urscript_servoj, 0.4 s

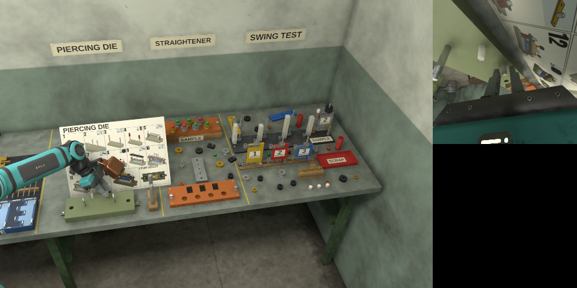R joints 28 -6 121 -33 63 92, 472 -344 56, -14 -48 -87, 96 -27 -1, 21. Base. Camera -654 -612 1300, 74 -12 -67, -13 -99 3
servoj([0.4917, -0.1071, 2.1033, -0.5814, 1.1018, 1.6108])
rq_move(207)
set_base([0.000, 0.000, 0.0000])

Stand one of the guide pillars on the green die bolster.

servoj([0.5260, -0.1158, 1.9498, -0.4470, 1.2918, 1.5980])
